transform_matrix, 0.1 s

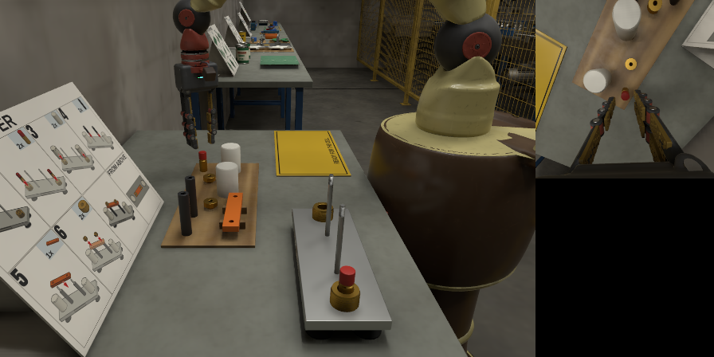R 567 -260 97, -1 0 -100, 97 23 -1, 38. Camera 731 699 410, -30 -86 -41, -94 33 0
matrix: -0.229 0.973 -0.011 0.567 0.973 0.229 0.005 -0.260 0.007 -0.009 -1.000 0.097; gripper: 0.038

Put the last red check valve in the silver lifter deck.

matrix: -0.231 0.973 -0.006 0.567 0.973 0.231 -0.004 -0.260 -0.002 -0.007 -1.000 0.092
